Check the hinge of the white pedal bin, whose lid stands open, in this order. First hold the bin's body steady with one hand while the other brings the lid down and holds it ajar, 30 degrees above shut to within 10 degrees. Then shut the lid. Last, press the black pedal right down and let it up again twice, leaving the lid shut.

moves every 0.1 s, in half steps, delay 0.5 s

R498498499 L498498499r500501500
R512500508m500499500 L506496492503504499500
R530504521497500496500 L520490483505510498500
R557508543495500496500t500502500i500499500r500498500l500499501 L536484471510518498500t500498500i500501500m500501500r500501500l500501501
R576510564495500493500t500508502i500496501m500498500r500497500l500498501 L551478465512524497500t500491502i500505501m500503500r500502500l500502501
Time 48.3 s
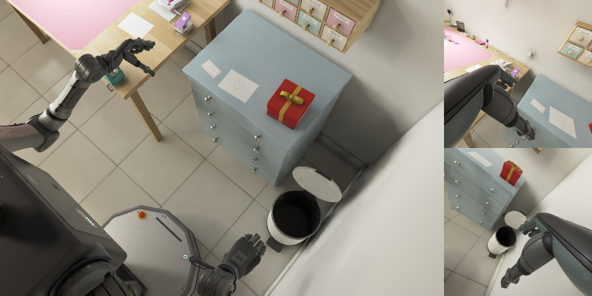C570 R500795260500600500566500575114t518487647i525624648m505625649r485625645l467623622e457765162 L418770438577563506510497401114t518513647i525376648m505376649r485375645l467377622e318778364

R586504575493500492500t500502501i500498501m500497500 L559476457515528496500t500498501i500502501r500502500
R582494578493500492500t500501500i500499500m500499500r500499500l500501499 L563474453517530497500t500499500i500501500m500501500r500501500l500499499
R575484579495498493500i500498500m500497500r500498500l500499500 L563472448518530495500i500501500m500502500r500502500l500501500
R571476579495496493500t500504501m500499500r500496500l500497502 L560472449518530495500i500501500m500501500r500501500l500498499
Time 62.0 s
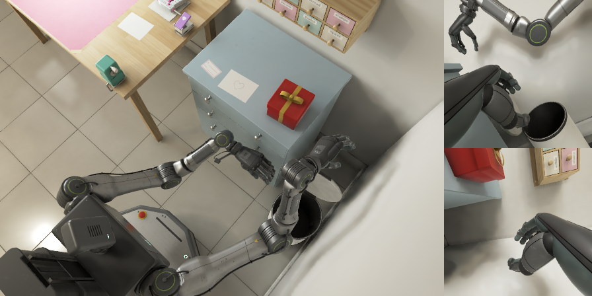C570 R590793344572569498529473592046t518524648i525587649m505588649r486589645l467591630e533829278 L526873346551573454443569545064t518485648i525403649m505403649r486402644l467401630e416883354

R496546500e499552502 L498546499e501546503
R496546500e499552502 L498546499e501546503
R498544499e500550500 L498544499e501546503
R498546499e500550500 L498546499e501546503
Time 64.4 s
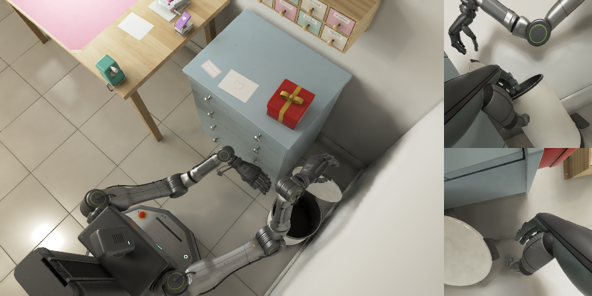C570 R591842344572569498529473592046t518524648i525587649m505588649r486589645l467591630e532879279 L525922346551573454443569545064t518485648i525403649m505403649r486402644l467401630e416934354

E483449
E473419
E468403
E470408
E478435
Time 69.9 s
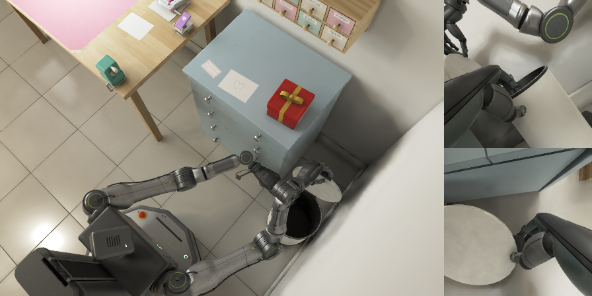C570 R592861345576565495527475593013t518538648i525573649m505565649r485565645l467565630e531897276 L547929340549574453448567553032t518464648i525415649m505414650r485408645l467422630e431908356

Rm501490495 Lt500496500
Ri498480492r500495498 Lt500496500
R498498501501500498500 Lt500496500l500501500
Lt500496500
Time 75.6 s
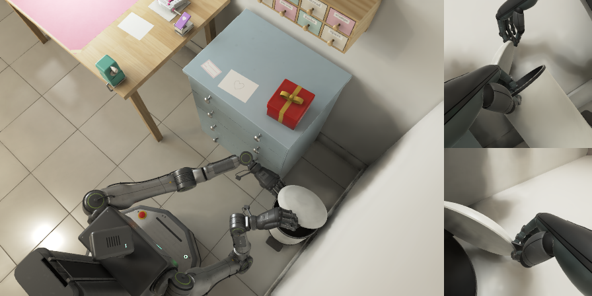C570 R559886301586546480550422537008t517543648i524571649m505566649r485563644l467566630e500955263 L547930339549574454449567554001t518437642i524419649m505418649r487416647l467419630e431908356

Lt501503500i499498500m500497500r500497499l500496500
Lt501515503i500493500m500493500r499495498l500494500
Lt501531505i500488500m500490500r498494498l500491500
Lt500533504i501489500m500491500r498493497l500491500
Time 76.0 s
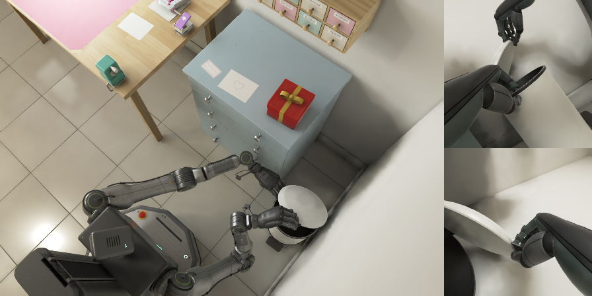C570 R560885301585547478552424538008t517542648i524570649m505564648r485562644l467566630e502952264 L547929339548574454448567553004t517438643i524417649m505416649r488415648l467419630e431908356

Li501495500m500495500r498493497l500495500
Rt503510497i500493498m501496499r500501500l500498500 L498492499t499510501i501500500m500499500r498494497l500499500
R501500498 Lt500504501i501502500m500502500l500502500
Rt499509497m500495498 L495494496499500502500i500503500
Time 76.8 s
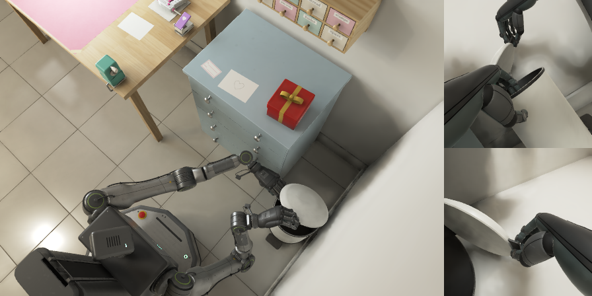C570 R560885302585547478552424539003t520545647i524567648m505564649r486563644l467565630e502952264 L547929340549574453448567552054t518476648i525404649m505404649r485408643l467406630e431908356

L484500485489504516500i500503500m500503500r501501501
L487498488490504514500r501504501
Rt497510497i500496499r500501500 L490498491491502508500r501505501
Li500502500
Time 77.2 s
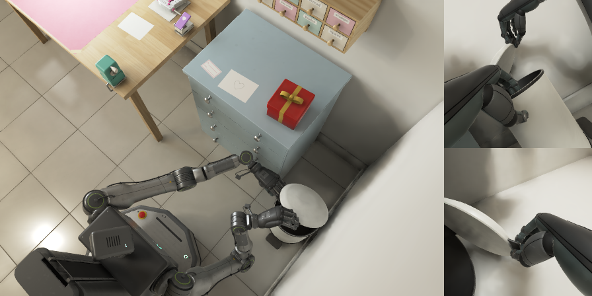C570 R560885302585547478552424538003t520544648i524566648m504564649r486563644l467564630e502953264 L546928338544574450445567550051t518477648i525408649m505408649r484407643l467408630e432907356

L494500498498500501500
L496498499i500503500
Lt500498500i500501500m500502500r500502500
Lt500495500m500505500r500505500l501499500
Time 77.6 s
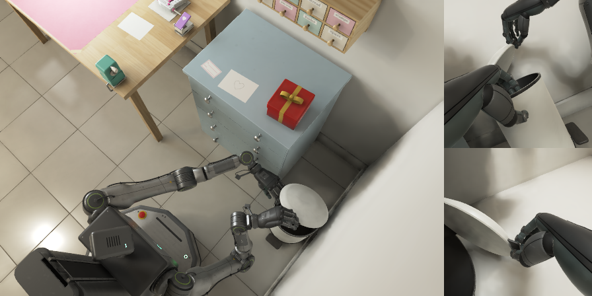C570 R560885302585548478552424538003t520544648i524566648m504564649r486563644l467564630e502953264 L543929336536574444440565547049t518477648i525410649m505411649r485408645l467408630e432906356

Lt500495500i501500500m500505500r500505500
Lt500495500i500501500m500505500r500505500
Lt500495500i500501500m500506500r500505500l500499500
Lt500495500m500501500r500505500
Lt500495500r500506500l500499500
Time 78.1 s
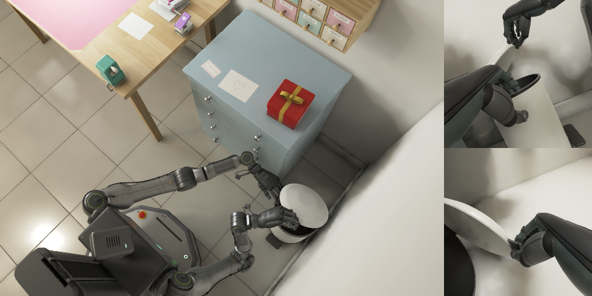C570 R560885302585547478552424538003t519544648i525566648m504563648r486564644l467564630e502953264 L543929335535574442439565546047t518476648i525410649m505413649r485412645l467408630e432906355

Lt500495500m500499499r500500499l500499500
Lt500495500r500499499l500498500
Lt499496500
Lt499496500
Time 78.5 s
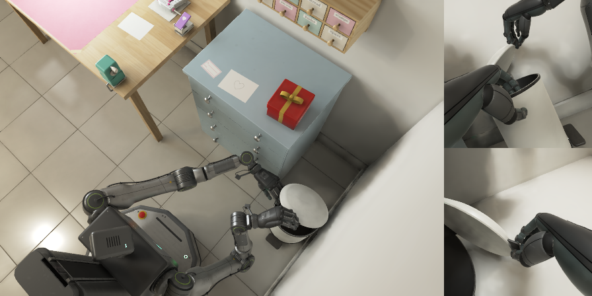C570 R560885302585547478552424538003t519544648i525566648m504563648r486564644l467564630e502953264 L543929335535574443440565546038t518470648i525409649m505418650r485418645l468406630e432906355

Rt497510497i500497499r500501500 Lt500496500l500499500
Lt500496500l500499500
Lt500496500l500498500
Lt500496500
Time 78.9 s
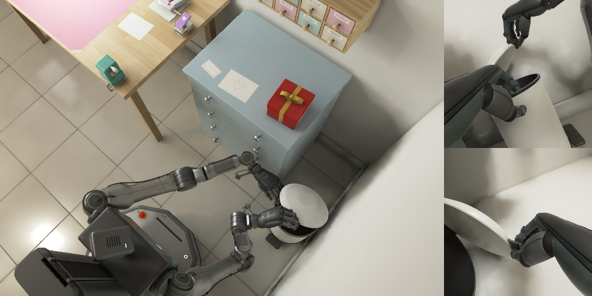C570 R560885302585547478552424538003t519544648i525566648m504563648r486564644l467564630e502953264 L543929335535574442440565546033t518463648i525409649m505416649r485418645l467405630e432906355

Lt500496500
Lt500496500l500498500
Lt500496500
Lt500496500
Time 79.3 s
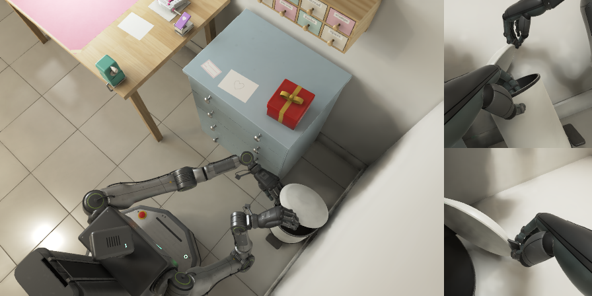C570 R560885302585547478552424538003t518544648i525566648m504563648r486565644l467564630e502953264 L543929335535574443439565546029t518459648i525409650m505416649r485418645l467404630e432906355

Lt500499500l500498500
Lt501493497i500506499m500503499r500501500l500499500
Lt502481491i500513498m500506498r500502499
Lt503471485i499519496m500510497r500504499
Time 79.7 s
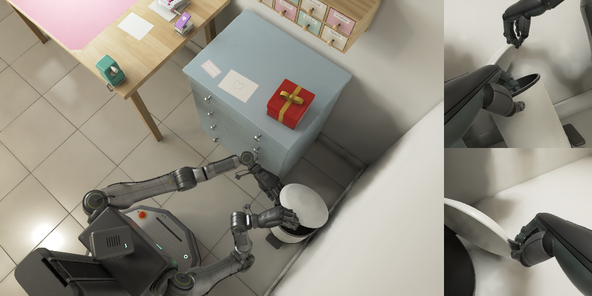C570 R560885302585547478552424538003t518544648i525566648m504563648r486565644l467564630e502953264 L543929335535574443439565546023t518454648i525409650m505416649r485418645l467401630e432906355

Lt503475486i499519496m500509497r500504499
Lt502486492
Li500518496r500503500
L495498503500500500500m501508497
R501500498501500498500 Lr500504499
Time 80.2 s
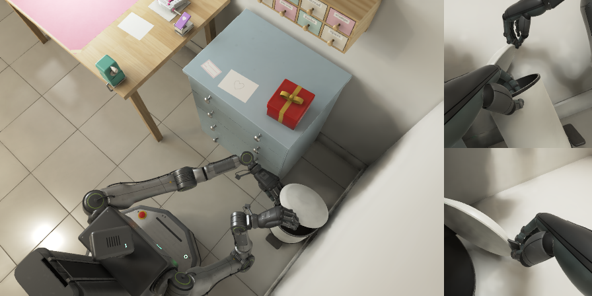C570 R560885302585547478552424538003t518544648i525566648m504563648r486565644l467564630e502953264 L543929335535574443440565546012t519444645i525411649m505417649r485419644l467399630e432906355

R499502496t497511496r500501500 Lr500501500
R498506493503500497500
R496508493506500495500
R496508493
R498506493503500497500
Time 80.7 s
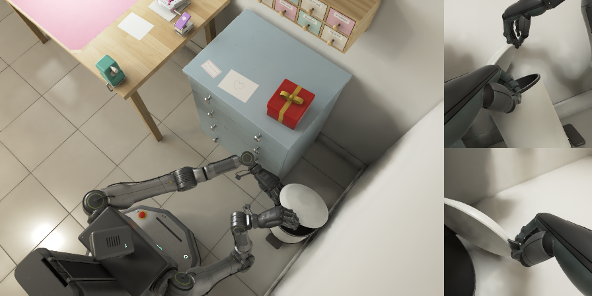C570 R560885302585547478552424538003t518544648i525566648m504563648r486565644l467564630e502953264 L543928335535574443439564547000t520433640i524413649m505419648r485421644l467400630e432906355

R499502496
Lt501487493
hold
R501498498
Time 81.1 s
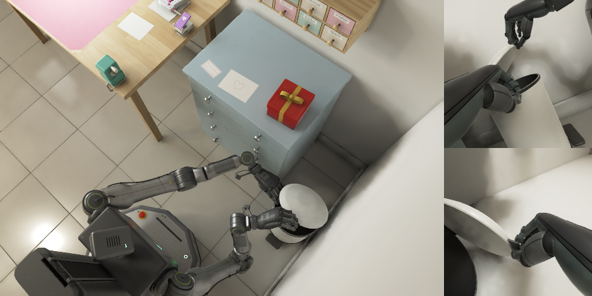C570 R560887301586546480550422537003t517544648i525566648m504563648r486566644l467564630e500955262 L543928335535574443439564547000t520433640i525413649m505419648r485420645l467400630e432905355

Lm500509497r500502499
hold
hold
Lt500488493r501503499
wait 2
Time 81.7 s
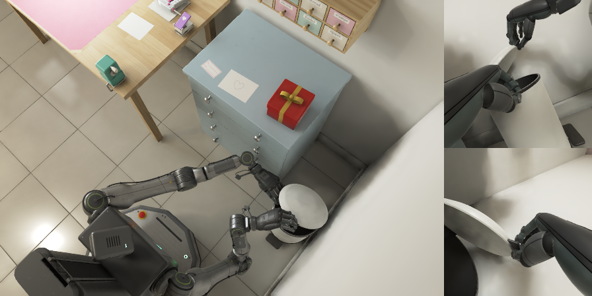C570 R559888300587546481549421536002t517544648i525566648m504563648r486566644l467564630e498957261 L543928335535574443439564547000t520433641i525413649m505419649r485421644l467400630e432905355

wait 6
Li500519495r500504499
hold
hold
Lt500494496i500510498m500505498r500502499
Lt500499500i499500500m500500501r501500500
Lt500501500i500499500m500499500r500499500l500499500
Lr500499500
Lt500502500i501500500m500499499r500499500l500498500
Lt500502501r500499500l500498500
Lt500507502i500496500m500496500r500495500l500495500
Lt498522505i500492500m500491500r500492500l500493498
Lt498532506i500488500m501487500r500489500l500491497
Lt498534505i500489500m500489500r500489500l500490496
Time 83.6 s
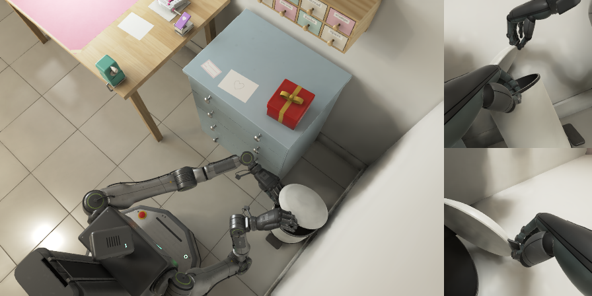C570 R559888300587546481549421536003t517544648i525566648m504563648r486566644l467564630e498957261 L543929335535574443439564547002t520434641i525410649m504417649r486419645l467399630e432906355

Lt499528503i500491500m500491500r500489500l500490496
Lt500520501i500493500m500492500r500491500l500492496
Lt500511500m500496500r500495500l500496498
Li500499500m500499500r500499500l500499500
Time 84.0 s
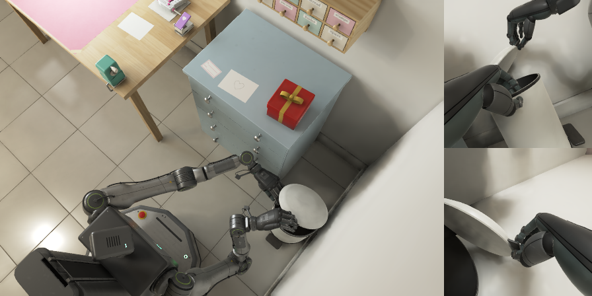C570 R559888300587546481549421536003t517544648i525566648m504563648r486566644l467564630e498957261 L543929335535574443439564546016t520443643i525406649m504412649r486414645l467393630e432906356

Lt500502500i500502500m500502500r500502500l500501501
Lm500502500l500502501
Li500503500m500503500r500503500l500502501
Rt499511496 Li500503500m500503500l500502501
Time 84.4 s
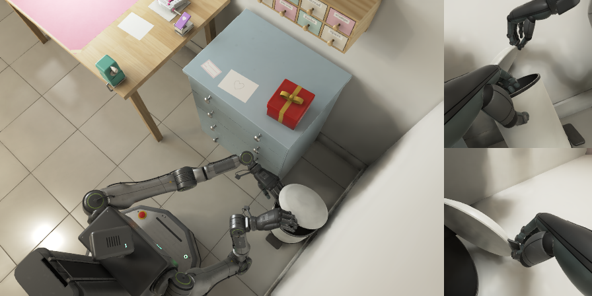C570 R559888300587546481549421536003t517544648i525566648m504563648r486566644l467564630e498957261 L543929335535574443439565546067t518481648i525393650m505399649r486400645l467381624e432906356

Li500503500m500503500l500502501
Li500503500l500502501
Li500503500l500502501
Li500503500l500502501
R502496499t499506498i500498499m500498499 L498496501t500499500i500501500m500503500r500503500l501500500
R504494501t500500501i500499500m500499500 L496494505501498498500t500497500i500504500m500505500r500505500l500502501
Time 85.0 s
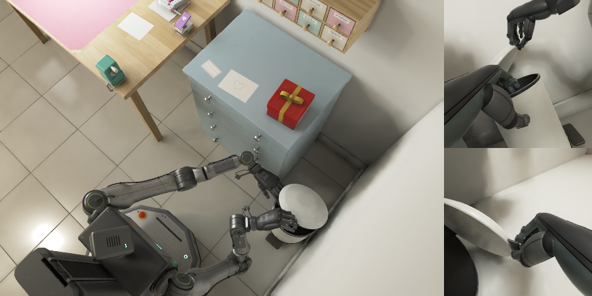C570 R559888300587546481549421536003t517544647i525566648m504563648r486566644l467564630e498957261 L543929335535574443439565546070t518486648i525396650m505401649r486402645l467383625e432906356

R504492501t500499500i500501500m500501500r500501500l500501500 L495492509499496498500t500494500i500507500m500508500r500508500l500505502
R506490502i500502500 L492490512499494496500t500491500i500510500m500509500r500509500l500508503
R505488504t500500499m500502500r500502500l500502500 L492488514497494495500t500490500i500510500m500510500r500510500l500509503
R505486504i500502500m500502500r500502500l500502500 L491486516497494495500t500490500i500510500l500509501
R499492502503498497500t500496499i500505500m500506500r500505500l500506500 L490486520497494495500t500491500i500500499m500500499r500500499l500510501
R492506498509496490500t500492500i500510501m500512501r500509501l500507500 L487486523497492495500i500502500m500502499r500502499l500510500
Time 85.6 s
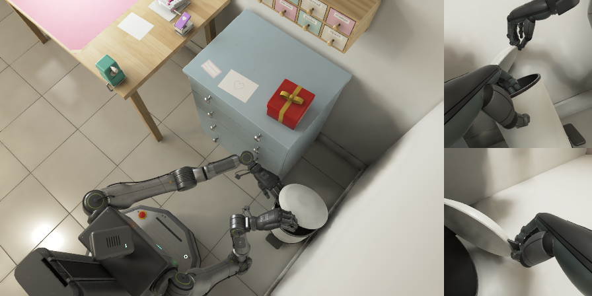C570 R559888300587546481550421536004t517542648i525566648m504563648r486566644l467564630e499957261 L543928336536574443439565546063t518484648i525401650m505406649r486406645l467386627e432906356

R482524491515490484500t501491500r500509501l500511500 L485488523497492495500t500500499i500503500m500504499l500510500
R475538486519486476500t501493500 L482488518499494496500t500497498i500508499m500507499r500501500l500510500
R470546483525482472500t501496500m500502500l500507500 L477486514t500495498i500508499r500501500l500508500
R468550480527478470500 L469486512t500502500i500501500m500501500r500503500
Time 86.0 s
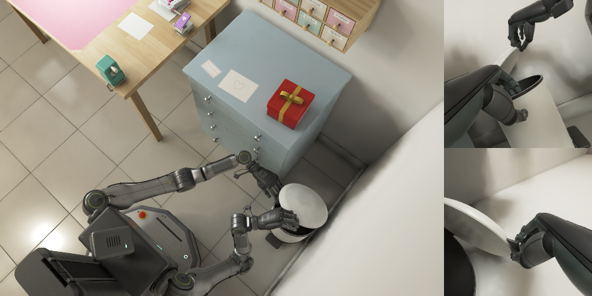C570 R561886301587546480550421536008t517540648i525568648m504565648r486568644l467566630e500955261 L542926338539572443440567543041t518473648i525413650m505413650r486413646l467398630e430911356

R471552479526474474500t501501500 L464486510500504500500t500508502i500495501m500495501r500499500l500499500
R474556476523468479500t501502500m500501500 L460488509500506500500
R478554475519466485500t501503500 L460488509499506502500t500505500l500497500
R482552476515466492500t501504500 L458490509501506502500t500505500i500496500m500496500r500496500l500496500
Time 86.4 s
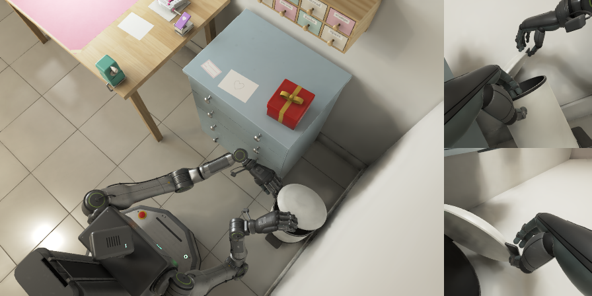C570 R558890300592538490539413531029t518530648i525577649m504577649r486578645l467578630e494962254 L540924342544571445440569540032t518468647i525418649m505418649r486414645l467411630e426918357

R485546479511470499500t500504500 L456490508501506502500t500502500i500499500m500498500r500499500l500498500
R487542480509476505500t500504500 L455492510501506502500t500504500i500496500m500496500r500496500l501496500
R490538483507482506500 L454494509501504504500t500501500i500498500m500498500r500499500l501498500
R494532486506486508500 L454496509503504505500t500504500i500495500m500495500r500496500l500495500
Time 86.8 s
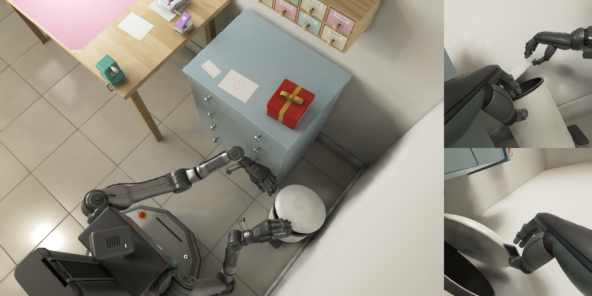C570 R553900297597524511521405521031t518529648i525578649m504578649r486578645l467580630e478974234 L533922344543571444440569541042t518474649i525414649m505414649r486413645l467412630e423923358

R495528490506488508500t499502499 L458496507503504505500t500501500i500499500m500499500r500499500l500499500
R496524491504490507500 L465496506t500504500i500496500m500496500r500496500l500496500
R498524493504492507500 L474498505501502502500t500507500i500494500m500494500r500494500l500494500
R499522496502492507500
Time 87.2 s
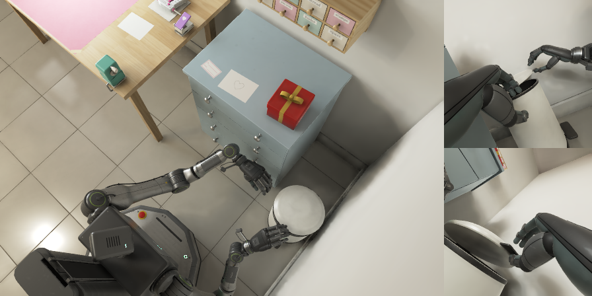C570 R550909294593522529517403517028t519532648i525578649m504578649r486578645l467580630e473975211 L526921346540572444441567544049t518478648i525411649m505411649r486410645l467408630e420928359

R501520498503494505500 Lt500504500
R501518498503494505500
R499518498t499501500
R499514498501496502500
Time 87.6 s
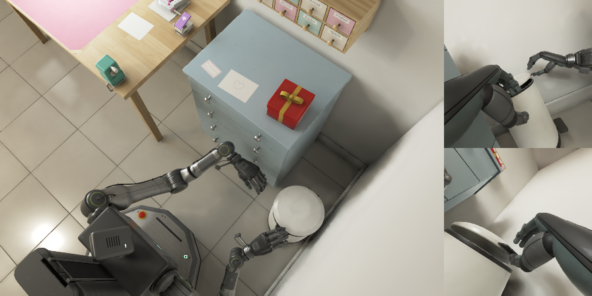C570 R549914292590525537520403515027t518533648i525578649m504578649r486578645l467580630e471973201 L518921347537574444440565546056t518481648i525407649m505407649r485407645l467404630e417932360

hold
R500502500
hold
Rt501500500
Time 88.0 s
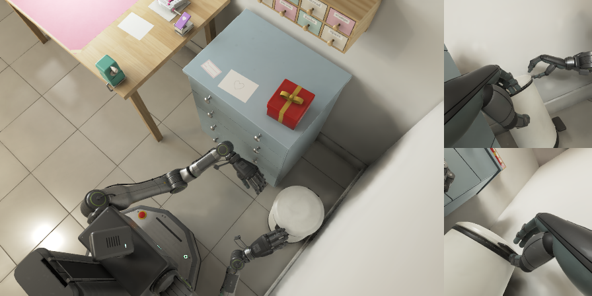C570 R549919292587527541523404515026t518533648i525578649m504578649r486578645l467580630e470972197 L517921347537574444439565546066t518486648i525403649m504402649r485402645l467399630e416933360

hold
hold
R486500490m500499500
R471504477501500496500t500506499i500497499m500498499r500498500l500498500
R449512460502498492500t500502500i500498500m500497500
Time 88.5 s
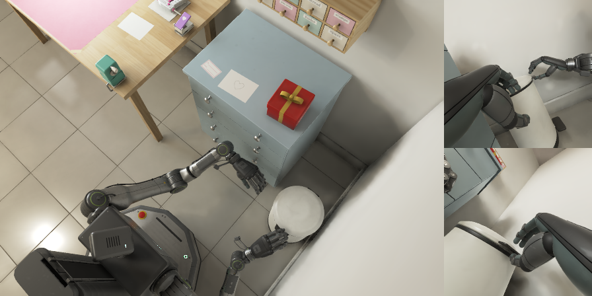C570 R549920292586528542524404514026t517534648i525578649m504578649r486578645l467580630e469972196 L517921347537574444439565546066t518486648i525403649m504402649r485402645l467399630e416933360

R437520451502498492500t500506499i500497500m500498500r500497500l500497500
R457552456496496499500t500498501i500502501r500499500
R487582467492494506500t500500501i500498500m500498500r499498500l501498500
R510606474488492513500t500503499
R517610472486492519500t501513496i500492498m501496499r500498500l500498500
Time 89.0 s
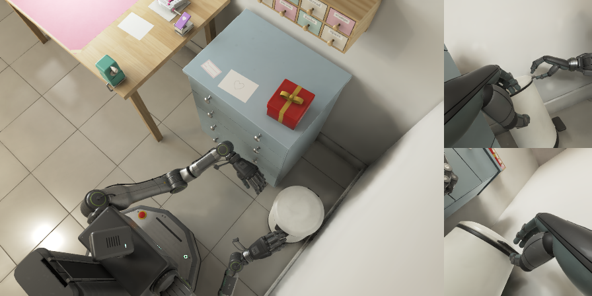C570 R546921289587527542523404514021t518537647i525576648m504577649r486577645l467579630e466973194 L517921347537574444439565546066t518486648i525403649m504402649r485402645l467399630e416933360

R513608464484494527500t500501500i500499500m500498500
R509602461483494530500t500500501i500499500m500499500r500498500l500498500
R503578468485496529500t501508498i500496499m500497499
R499552481488496528500t500498501i500499501m500498500r500498500l500498500
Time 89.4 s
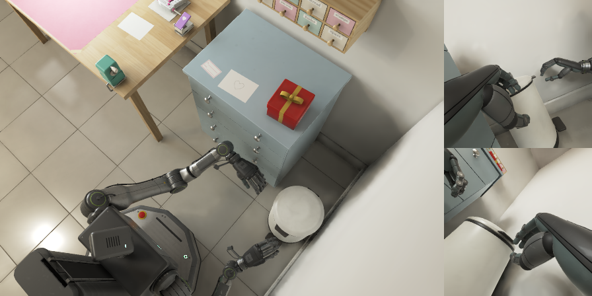C570 R540929283586527543522404516020t518537648i525576649m504575649r485575645l467577630e452972184 L517921347537574444439565546066t518486648i525403649m504402649r485402645l467399630e416933360

R496534491488496526500t500499500i500501500m500499500
R495530494489496524500t500503499i500498499m500498499r500498500
R495526503489496522500t499496501i500501500m500501500r500499500l500499500
R496524513488496521500t500503499i500497500m500499500r500498500l500498500
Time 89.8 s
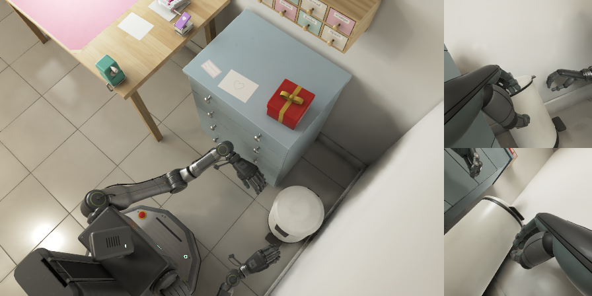C570 R542952276578545544536411527011t518542647i525572648m505572649r485572645l467575630e450967173 L517921347537574444439565546066t518486648i525403649m504402649r485402645l467399630e416933360

R498522522488494521500t499495502i500503501m500501501r500499500
R497524524488492521500t500500501i500499501m500498501r500498500
R502528530488492521500t500501500i500499500m500499500
R507532533488492521500t501513496i500492498m500496499r500498500l500498500
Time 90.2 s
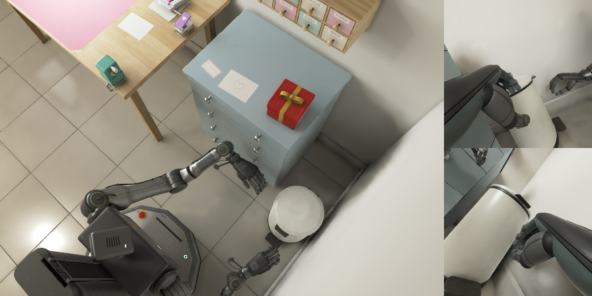C570 R541960274569560542549420534005t519546646i525569648m505569648r485570645l467573630e452964168 L517921347537574444439565546066t518486648i525403649m504402649r485402645l467399630e416933360

R512534537488492521500t500501501i500498500m500498500
R517538536486494519500t500499500m500499500r500497500l500497500
R522548538489496518500t501509497i500495498m500497499r500496500l500496500
R529560537491498516500t500499501i500499500m500498500r500497500
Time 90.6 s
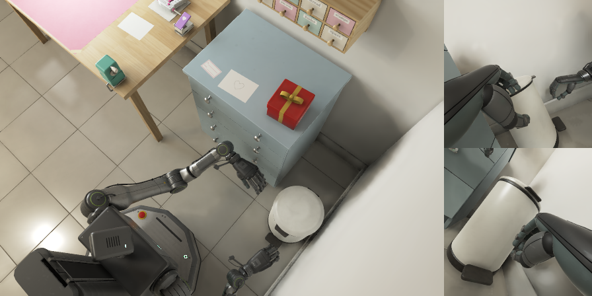C570 R540965277560570539557428541009t518543647i525570649m505569649r485569645l467571630e456964170 L517921347537574444439565546066t518486648i525403649m504402649r485402645l467399630e416933360

R525566530495498511500t499498502i500498501m500496501r500496500l501496500
R517562520t499498502m500497501
R509550511t500503500i500496500m500497500
R505534506t501510497i500494498m500497499
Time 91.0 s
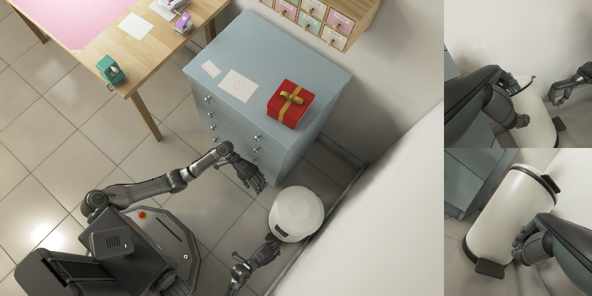C570 R542973284548581535564441550001t518547647i525567649m505567649r485566645l467568630e463966176 L517921347537574444439565546066t518486648i525403649m504402649r485402645l467399630e416933360

R501518502t503523491i499487495m500494497
Rt503527488i499485493m501493496
R500500500t502517493i499489496m501496498
Rt501507497i500494498m500499500
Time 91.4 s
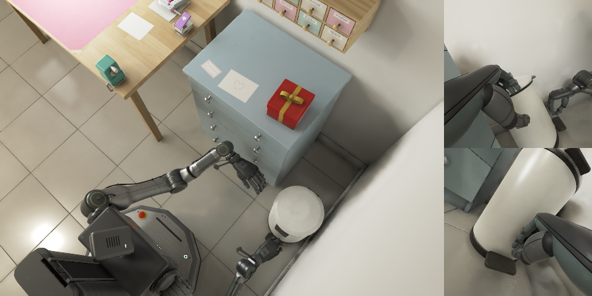C570 R546986289542585533567447552000t518548648i525564649m505562649r485561645l468564630e464970185 L517921347537574444439565546066t518486648i525403649m504402649r485402645l467399630e416933360

Rt500498500i500499500m499501501
hold
hold
R500504500
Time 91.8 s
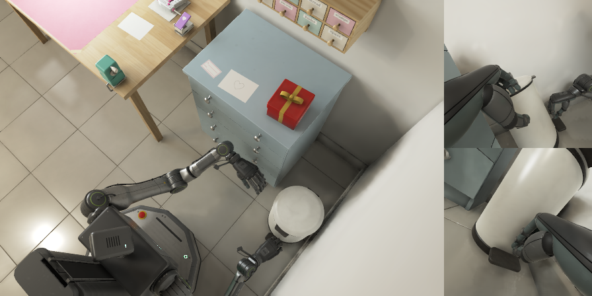C570 R547989290542585533567447552000t518554646i525563649m505560648r485561645l468564630e462971187 L517921347537574444439565546066t518486648i525403649m504402649r485402645l467399630e416933360

R501514498m501500500
R501524498
R499532498
R498536499i499498499
R500534500t500502500
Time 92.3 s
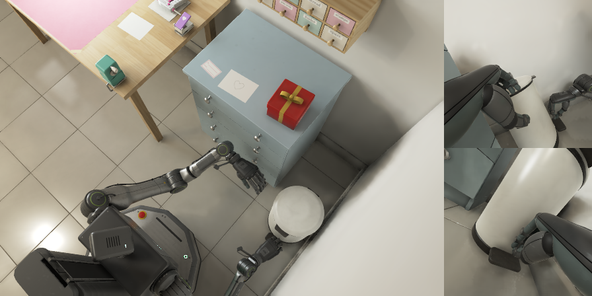C570 R547989290542585533567447552000t517550647i526563650m504560649r485561645l468564630e462971187 L517921347537574444439565546066t518486648i525403649m504402649r485402645l467399630e416933360

R500534500
R501540498t502512496i499490497m500496498
R501548498t504521489i499482492m500491495
R502550499t505525486i498477490m501489494
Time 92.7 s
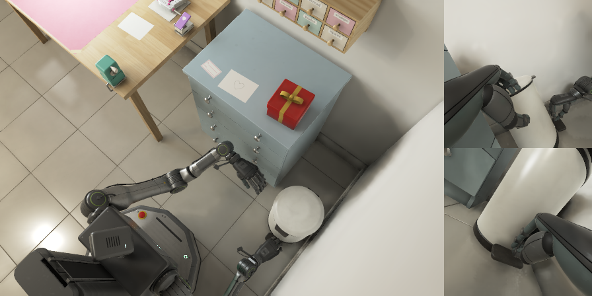C570 R547993289542585533567447552000t517550647i526563650m505561649r485561645l468564630e460972187 L517921347537574444439565546066t518486648i525403649m504402649r485402645l467399630e416933360

R503550497t504520490i498481492m501490496r500496500l500496500 L500498500
R501544496t503515493i498485494m501492497
R501536496t503510496i498487495m500493498r500499500l500498500
Rt503512495i497486494r500503500l500503500
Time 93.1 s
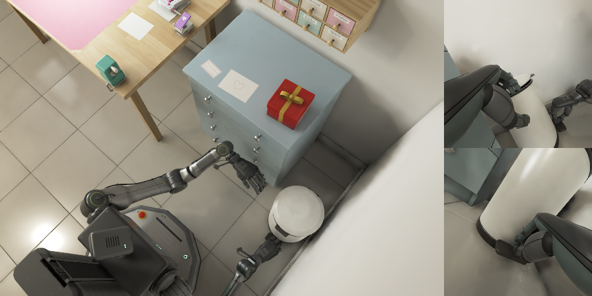C570 R546997290543584534566446552000t517558645i525567650m505563650r485561645l468564630e457973188 L517921347537574444439565546066t518486648i525403649m504402649r485402645l467399630e416932360

Rt503513495i497485494m500492498
R501512496t504514494m501492497
Rt504515493i498483493
R501512496t504516492m501492497
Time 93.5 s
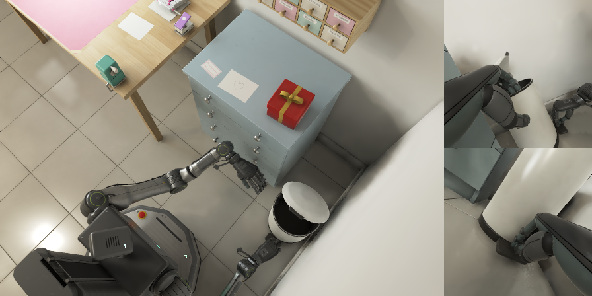C570 R547999290543584534565445552000t517559644i527565650m505563648r485558645l467561630e455974190 L517921347537574444439565546066t518486648i525403649m504402649r485402645l467399630e416933360

R501504496t504517492i499482493
R501496496t505518491i499481492m501491496
R503482497t505519491
R502468499t505520490i499481492m501490496
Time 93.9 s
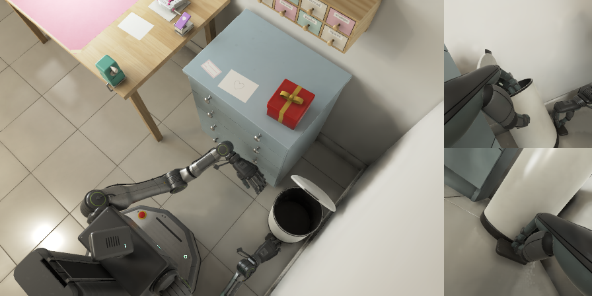C570 R546999290543584534566445552000t516559644i525566650m504563649r485561645l467563630e455974190 L517921347537574444439565546066t518486648i525403649m504402649r485402645l467399630e416933360

R501458502t505521489i499480491
R499456502t505522488i499479491m501490495
R500456500t505523488
R500458500t505521489i500480491
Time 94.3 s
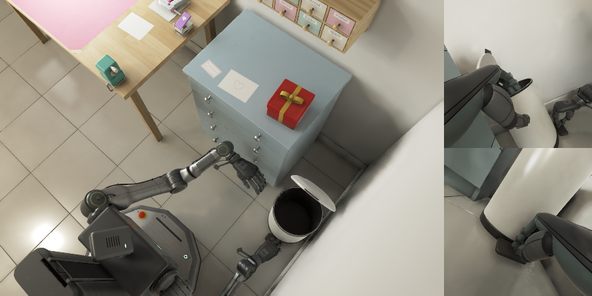C570 R546999289542584533566446552000t516559644i524565650m505562649r485561645l467564630e455974190 L517921347537574444439565546066t518486648i525403649m504402649r485402645l467399630e416933360

R500464500t504518491i498483493m500492496
R500472500t502510494i497488495m499494497
R500482500t501502498i497493497m499497498
Rt500495501i499497499m499499500
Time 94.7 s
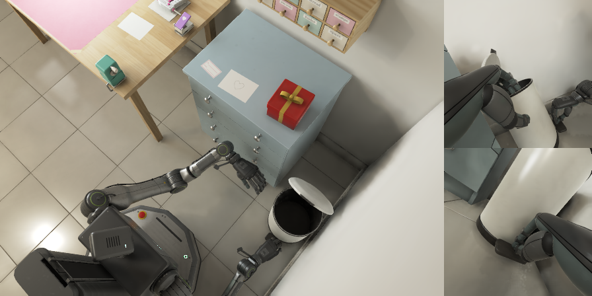C570 R547997289542585533567447552000t517559644i525565650m505562649r485561645l467564630e458973188 L517921347537574444439565546066t518486648i525403649m504402649r485402645l467399630e416933360

R500496500t500493502i500498500m500501500
Ri500499500
hold
hold
